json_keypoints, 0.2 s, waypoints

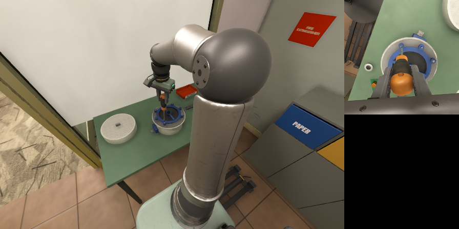R 451 -100 305, 0 0 -100, 87 50 0, 31. Base. Camera 1 110 722, 59 -34 -73, -50 -86 0
{"arm": {"points": [451.1, -99.8, 425.0, 429.3, -112.4, 305.0, 473.4, -87.0, 305.1]}, "base": [0.0, 0.0, 0.000]}

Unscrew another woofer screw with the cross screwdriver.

{"arm": {"points": [449.8, -99.9, 422.7, 429.4, -100.3, 302.7, 470.6, -99.6, 302.8]}}
